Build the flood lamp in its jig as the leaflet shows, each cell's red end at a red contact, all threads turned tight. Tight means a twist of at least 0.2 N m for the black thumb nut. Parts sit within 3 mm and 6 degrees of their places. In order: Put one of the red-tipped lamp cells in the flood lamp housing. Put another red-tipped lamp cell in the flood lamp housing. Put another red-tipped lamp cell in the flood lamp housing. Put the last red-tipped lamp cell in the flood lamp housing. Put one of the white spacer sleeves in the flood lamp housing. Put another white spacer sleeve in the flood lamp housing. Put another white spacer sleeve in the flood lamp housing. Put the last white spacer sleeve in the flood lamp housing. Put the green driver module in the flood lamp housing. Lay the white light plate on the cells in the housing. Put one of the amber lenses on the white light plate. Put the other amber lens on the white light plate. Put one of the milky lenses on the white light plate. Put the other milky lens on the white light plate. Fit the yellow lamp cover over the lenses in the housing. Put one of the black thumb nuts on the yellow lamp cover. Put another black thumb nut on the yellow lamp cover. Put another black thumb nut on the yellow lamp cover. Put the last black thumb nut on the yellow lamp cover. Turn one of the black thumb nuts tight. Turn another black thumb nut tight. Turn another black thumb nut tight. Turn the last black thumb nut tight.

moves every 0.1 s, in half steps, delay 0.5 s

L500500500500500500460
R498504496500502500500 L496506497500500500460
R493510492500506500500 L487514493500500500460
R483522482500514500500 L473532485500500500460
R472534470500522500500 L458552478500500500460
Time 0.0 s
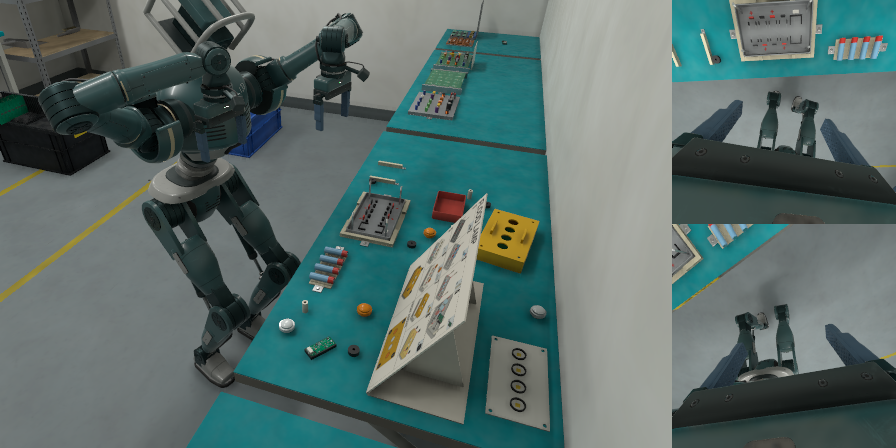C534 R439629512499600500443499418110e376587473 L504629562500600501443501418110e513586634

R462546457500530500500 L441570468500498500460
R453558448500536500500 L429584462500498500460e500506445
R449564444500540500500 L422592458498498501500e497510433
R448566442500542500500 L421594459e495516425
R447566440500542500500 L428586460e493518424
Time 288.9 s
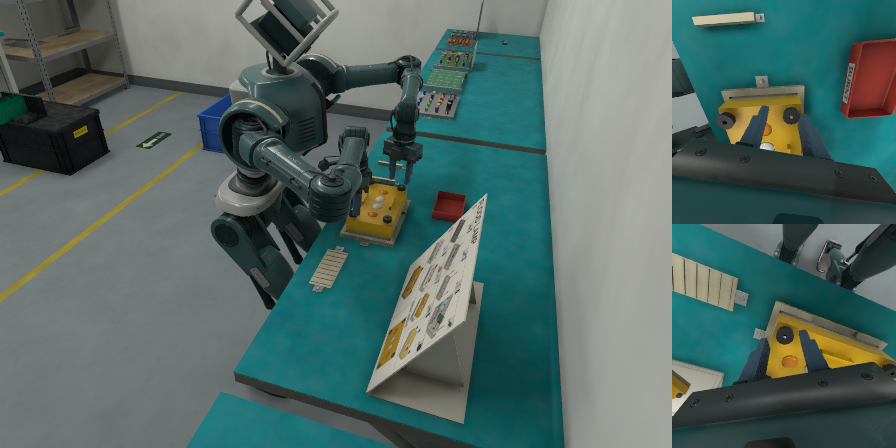C534 R518685535500600500466500594042e502629462 L556683577500600500586500450042e565621651

R525500476498402500500 L466500506500404502500
R528500477498402500500 L465500500500402502500
R531500481500402500500e495492495 L465500498502402502500e506496482
R532500487500402500500 L466500495502402502500e507494478
R535498492500402500500 L470500493500402502500e506498480
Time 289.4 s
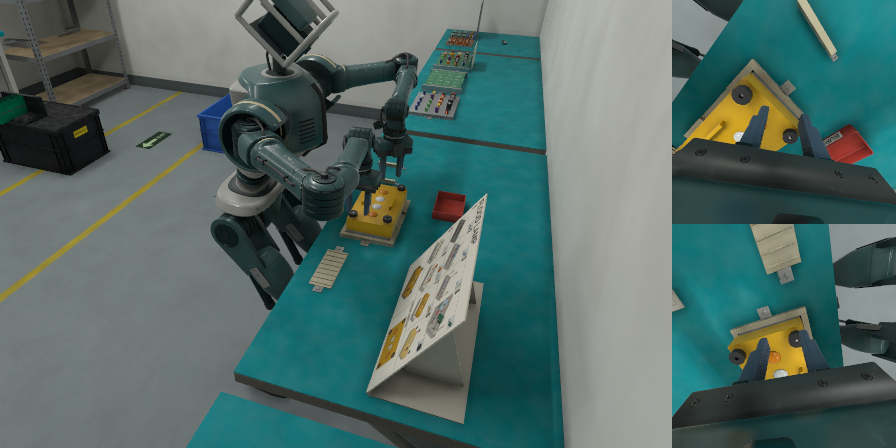C534 R521684530500600500405500531042e498626459 L549683583500600500593500537042e564620656

R534500496500404500500 L473502492500404502500e506502480
R535500502500404500500 L478500493500402502500e504500483
R534498505498402498500 L482498494500402502500
R530500507498402498500 L489500496500404502500
R526500506500402500500 L495500497500424502500
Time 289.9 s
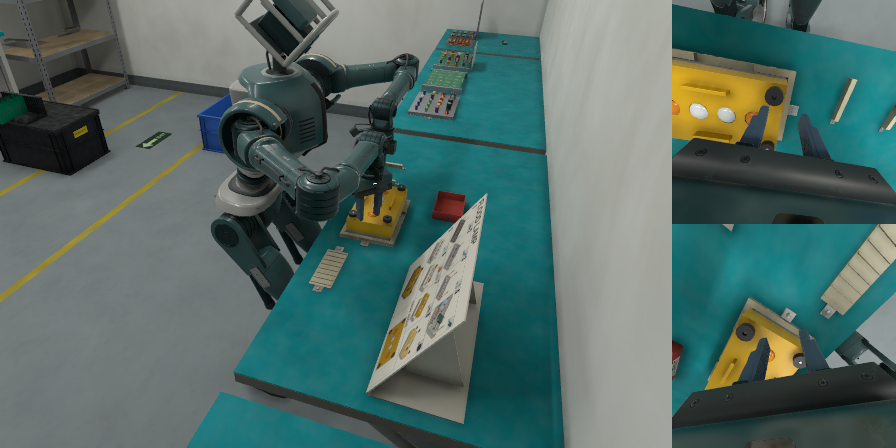C534 R529684525500600500417500445042e496625457 L540683583500600500529500596042e565620653

R520500508500402500500 L498500498500462500500
R516500507500402500500e510494510
R511500504498404500500e510494506 L500500500500500500500
R506500501498424500500e505494505
R502500500500462500500
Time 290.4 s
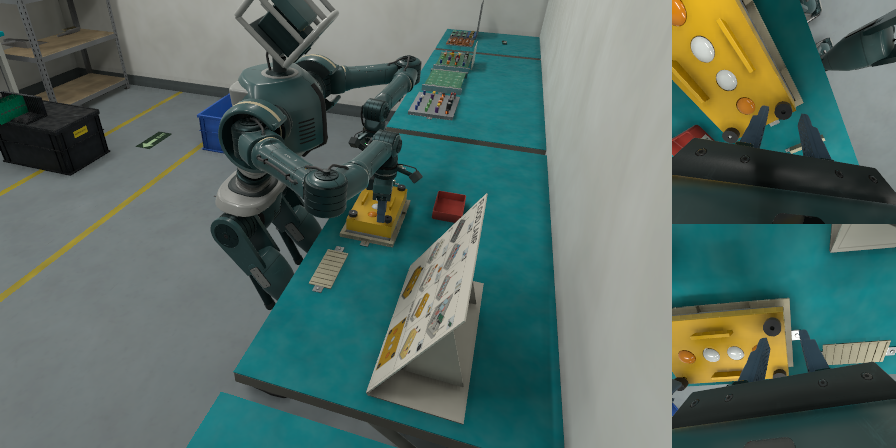C534 R538684525500600500491500400042e500625460 L535683581500600499443500582042e566621649

hold
R500500500
hold
hold
R499506504500496500500 L500506500500496500492
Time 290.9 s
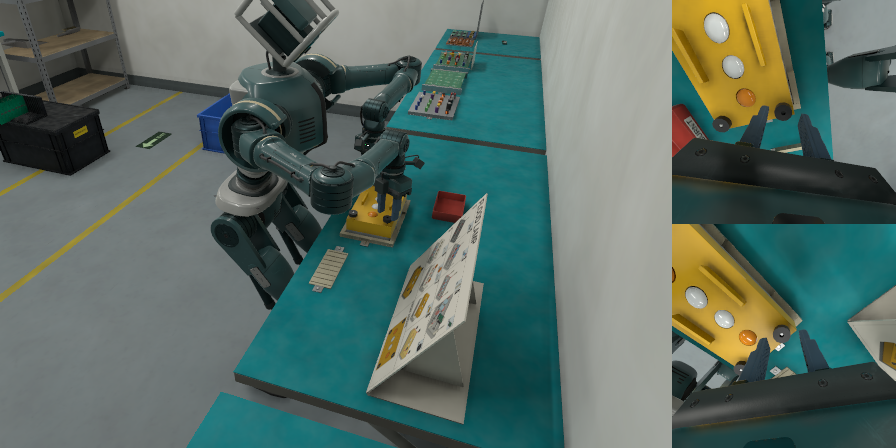C534 R542684527500600500569500427042e503624462 L534683581500600499430501571042e566621649

R499514506500494500492 L502512500500494500500
R501520504 L502518500
R500522502500498500500 L500520498500498500500
R500516500 L500516498
R500510500 L500510500
hold
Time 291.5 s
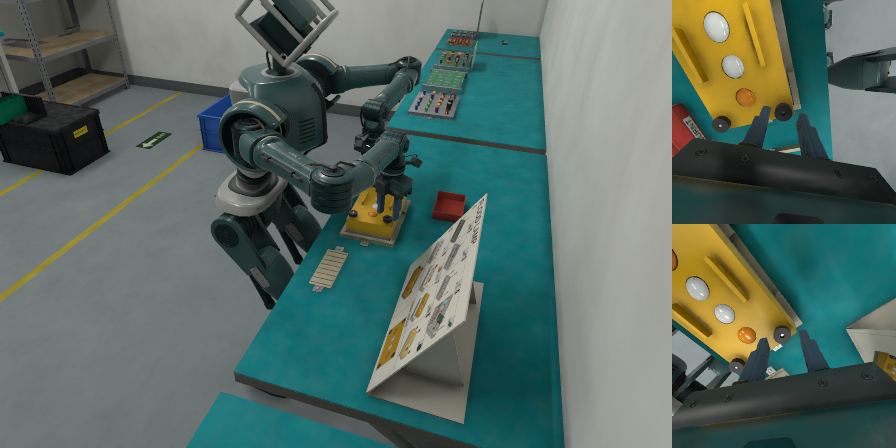C534 R542685527500600500573500432042e503624462 L534684581500600499429500570034e566621649

L500500502500500500486
hold
L500500500
hold
L500500500500508500500
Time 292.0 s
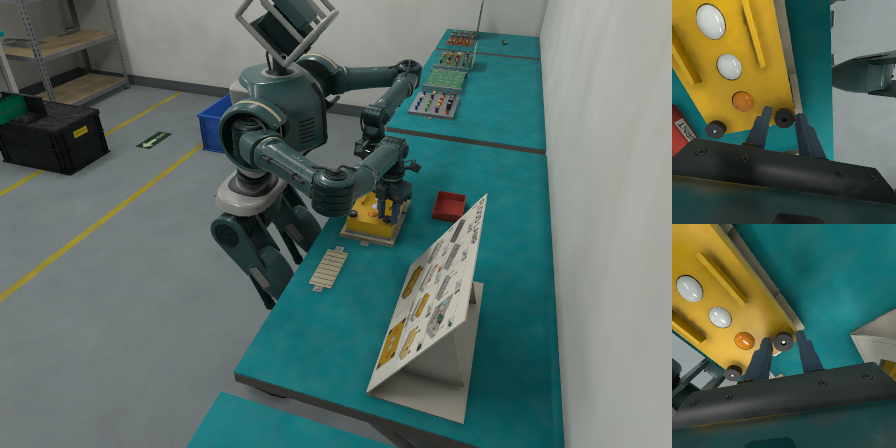C534 R542689528500600500574500433034e504627463 L534688581500600499428500569034e566624648

L500500500500546500500
L500500500500588500500
L500500500500608498500e502492498
L500500500500612498500
L498500500498614498500
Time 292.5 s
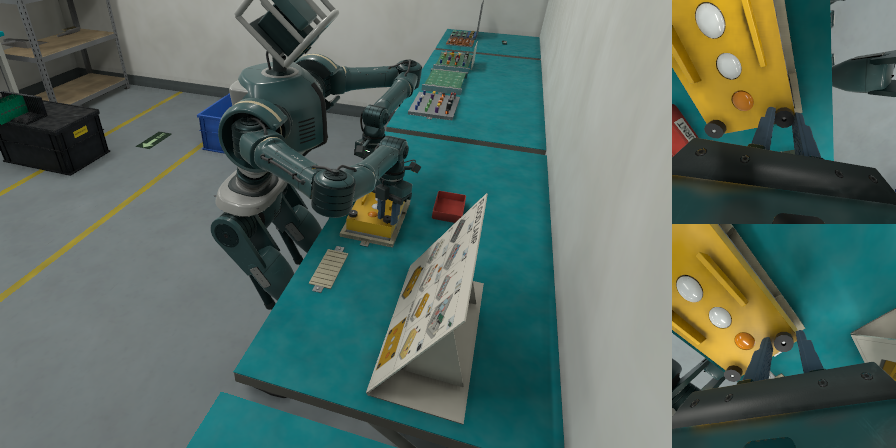C534 R542689528500600500574500433034e504627463 L535688581500600499428500570025e566624649

R500502500500500500487 L498500500498614498500e498492500
L498500500498614498500
R500498500500508500500 L498500500500614498500
R500496500500546500500 L500500502500612498500e500492498
R500496500500588500500 L500500502498612500500
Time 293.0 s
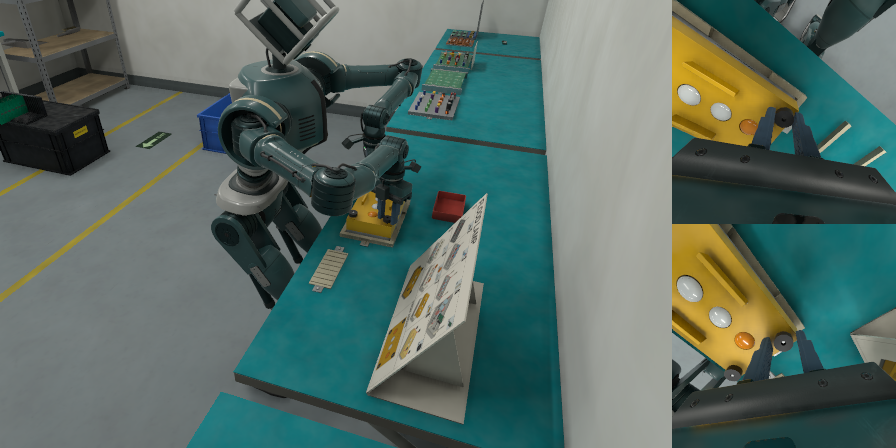C534 R542689528500600500574500433034e504626463 L535688581500600500504500600025e566623648

R500496500500608500495 L500502502500612500500e500494498
R502498498500614500500 L500502502500614498500
R502498498500614498500 L500502502498614498500
R502498498500614498500 L500502502498614498500e498492498
R502498498500614500500 L500502502500614498500
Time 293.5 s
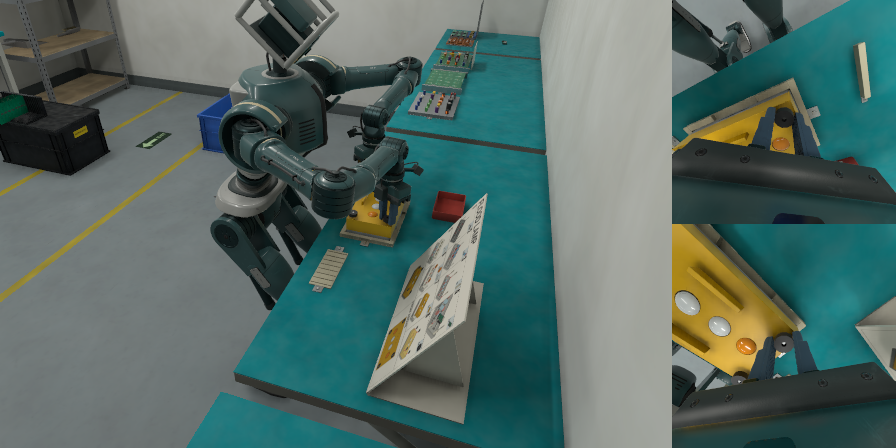C534 R542689528500600500557500418025e504627463 L535688581500600500588500547025e566621648

R502498498500614500500 L500502502500614498500
R502498498500614498500 L500502502500612498500
R502498498500614498500e498498498 L502502502500614498500e500492498
R502498498502614498500 L502502502500614498500
R502498498502614498500 L502502500499614496500
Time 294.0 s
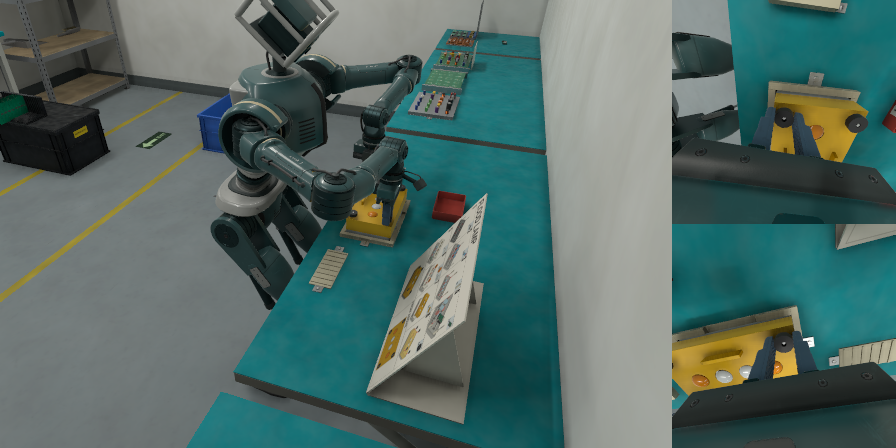C534 R542689528500600500458500409025e504629463 L534688581500600499585500447025e566620648

R500498498500614500500 L502502500498612498500
R500498498500612500500 L502502500498612498500e498492498
R500498498500612500500 L500502500498612498500
R500498498500614500500e500498500 L500502500500614498500
R500498498500614500500 L500502500500614498500
